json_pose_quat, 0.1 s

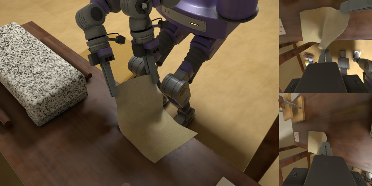R 480 112 91, 19 58 -79, -10 -79 -60, 2. L 362 172 110, 0 32 -95, 0 -95 -32, 2. Camera 823 564 657, -50 -49 -71, -70 71 0
{"right": {"position": [0.480, 0.112, 0.091], "rotation": [0.314, -0.943, 0.078, -0.077], "gripper": 0.002}, "left": {"position": [0.362, 0.172, 0.110], "rotation": [0.160, -0.987, 0.001, 0.002], "gripper": 0.002}}

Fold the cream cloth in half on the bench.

{"right": {"position": [0.487, 0.133, 0.102], "rotation": [0.292, -0.952, 0.054, -0.071], "gripper": 0.000}, "left": {"position": [0.361, 0.185, 0.115], "rotation": [0.111, -0.994, 0.001, 0.001], "gripper": 0.001}}
